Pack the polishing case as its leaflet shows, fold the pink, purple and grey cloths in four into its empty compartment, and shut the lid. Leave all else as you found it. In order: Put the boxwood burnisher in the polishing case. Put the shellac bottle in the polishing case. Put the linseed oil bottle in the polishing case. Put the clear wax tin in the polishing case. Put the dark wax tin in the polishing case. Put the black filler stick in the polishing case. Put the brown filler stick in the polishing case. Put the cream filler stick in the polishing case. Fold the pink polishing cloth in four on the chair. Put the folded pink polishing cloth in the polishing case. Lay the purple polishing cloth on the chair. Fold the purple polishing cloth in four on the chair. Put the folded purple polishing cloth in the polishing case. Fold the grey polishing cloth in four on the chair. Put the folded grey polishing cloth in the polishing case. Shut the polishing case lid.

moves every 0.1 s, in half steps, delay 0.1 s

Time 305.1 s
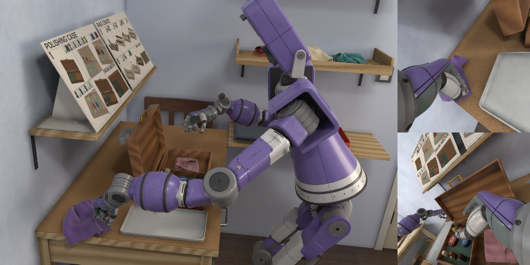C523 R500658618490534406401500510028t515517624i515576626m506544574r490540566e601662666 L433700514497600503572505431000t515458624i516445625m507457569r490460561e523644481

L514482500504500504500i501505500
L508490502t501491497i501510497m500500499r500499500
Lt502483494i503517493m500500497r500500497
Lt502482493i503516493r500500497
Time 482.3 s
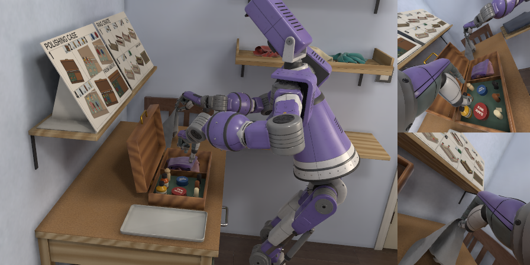C523 R481657689433568529442428538000t516539624i517553625m507545563r490543556e593654705 L497660565492598519537521409024t515481624i515425625m506457574r490460566e561602486

R503490498t500508497i501492497
hold
R500500500501500502500
hold
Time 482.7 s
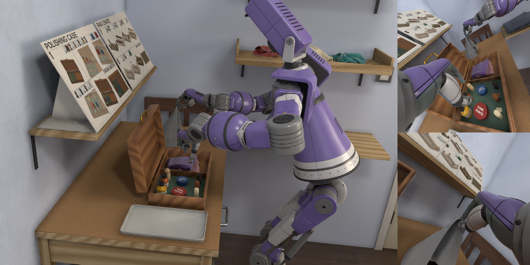C523 R482655689432567530443426535000t516539624i517553625m507545563r490543556e593654705 L497660565492598519537521409024t515481624i515425625m506457574r490460566e562602486

R500500500500500500500
hold
hold
hold
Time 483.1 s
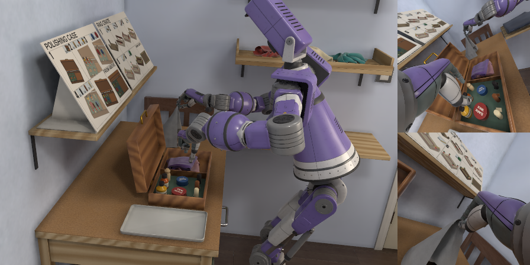C523 R482655689432566531443426534000t516539624i517553625m507545563r490543556e593654705 L497660565492598519537521409024t515481624i515425625m506457574r490460566e562602486

hold
hold
R500498500 L500500507501498497500
R502492499497502499500 L501502516503496493500
